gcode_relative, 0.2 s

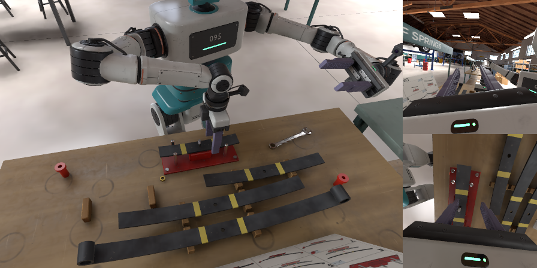R 386 -157 112, 0 0 -100, 95 -32 0, 66. L 546 82 392, -13 -96 25, -94 20 27, 62. Base. Camera 795 -484 743, -54 37 -75, 54 84 3

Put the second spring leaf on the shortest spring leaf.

T1 G91 G1 X37.8 Y28.9 Z-1.9
